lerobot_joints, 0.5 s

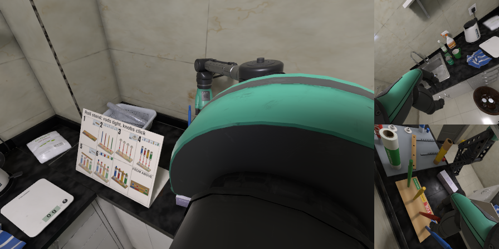R joints 40 81 -51 44 99 -93 -161, 266 -714 1029, 17 -29 -94, -48 81 -34, 11, tips 15 28 124, 15 66 125, 6 43 74, -10 40 66, -22 39 60. L joints 39 88 -20 135 72 -83 53, 386 300 1253, -1 0 -100, -99 -14 1, 30, tips 15 -24 125, 24 -69 126, 6 -69 126, -10 -41 66, -21 -39 59. Torso joints 435. Base. Head -63 38. Camera 40 -77 1507, 35 -70 -62, -89 -45 0
{"right_j1.pos": 39.5, "right_j2.pos": 81.0, "right_j3.pos": -51.1, "right_j4.pos": 44.3, "right_j5.pos": 98.6, "right_j6.pos": -93.3, "right_j7.pos": -160.9, "right_grip.pos": 12, "right_thumb_x.pos": 14.9, "right_thumb_y.pos": 28.1, "right_thumb_z.pos": 124.0, "right_index_x.pos": 14.9, "right_index_y.pos": 65.8, "right_index_z.pos": 125.1, "right_middle_x.pos": 6.3, "right_middle_y.pos": 43.1, "right_middle_z.pos": 74.0, "right_ring_x.pos": -10.0, "right_ring_y.pos": 40.5, "right_ring_z.pos": 65.7, "right_little_x.pos": -21.6, "right_little_y.pos": 38.9, "right_little_z.pos": 59.6, "left_j1.pos": 39.0, "left_j2.pos": 87.6, "left_j3.pos": -20.2, "left_j4.pos": 134.5, "left_j5.pos": 72.3, "left_j6.pos": -82.9, "left_j7.pos": 53.2, "left_grip.pos": 32, "left_thumb_x.pos": 14.7, "left_thumb_y.pos": -24.1, "left_thumb_z.pos": 124.6, "left_index_x.pos": 24.2, "left_index_y.pos": -69.4, "left_index_z.pos": 125.9, "left_middle_x.pos": 6.0, "left_middle_y.pos": -69.3, "left_middle_z.pos": 125.6, "left_ring_x.pos": -10.3, "left_ring_y.pos": -40.5, "left_ring_z.pos": 66.4, "left_little_x.pos": -21.2, "left_little_y.pos": -39.3, "left_little_z.pos": 59.3, "t1.pos": 434.8, "forward.pos": 0.0, "left.pos": 0.0, "turn_left.pos": 0.0, "pan.pos": -63.1, "tilt.pos": 38.2}

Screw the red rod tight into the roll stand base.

{"right_j1.pos": 40.0, "right_j2.pos": 80.8, "right_j3.pos": -50.8, "right_j4.pos": 43.7, "right_j5.pos": 98.4, "right_j6.pos": -93.8, "right_j7.pos": -160.3, "right_grip.pos": 3, "right_thumb_x.pos": 15.0, "right_thumb_y.pos": 34.2, "right_thumb_z.pos": 124.0, "right_index_x.pos": 15.2, "right_index_y.pos": 58.8, "right_index_z.pos": 125.2, "right_middle_x.pos": 6.1, "right_middle_y.pos": 43.3, "right_middle_z.pos": 74.3, "right_ring_x.pos": -10.0, "right_ring_y.pos": 40.6, "right_ring_z.pos": 65.7, "right_little_x.pos": -21.0, "right_little_y.pos": 38.9, "right_little_z.pos": 59.0, "left_j1.pos": 39.0, "left_j2.pos": 87.5, "left_j3.pos": -20.2, "left_j4.pos": 134.5, "left_j5.pos": 72.2, "left_j6.pos": -83.0, "left_j7.pos": 53.2, "left_grip.pos": 31, "left_thumb_x.pos": 14.8, "left_thumb_y.pos": -23.8, "left_thumb_z.pos": 124.5, "left_index_x.pos": 24.2, "left_index_y.pos": -68.7, "left_index_z.pos": 125.9, "left_middle_x.pos": 6.0, "left_middle_y.pos": -69.3, "left_middle_z.pos": 125.5, "left_ring_x.pos": -10.3, "left_ring_y.pos": -40.6, "left_ring_z.pos": 66.5, "left_little_x.pos": -21.6, "left_little_y.pos": -39.3, "left_little_z.pos": 58.6, "t1.pos": 434.8, "forward.pos": 0.1, "left.pos": 0.0, "turn_left.pos": 0.0, "pan.pos": -63.0, "tilt.pos": 38.2}
